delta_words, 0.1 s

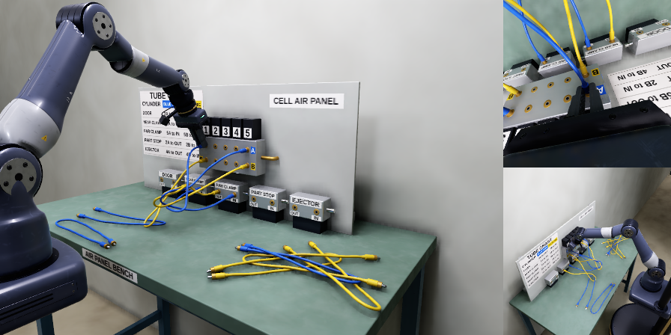R -168 161 1224, 28 89 37, -80 0 60, 11. Base. Camera 390, 0 20 98, 100 1 0

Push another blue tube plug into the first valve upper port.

R left 1 near 1 tipaway 0 close 11 B500500500
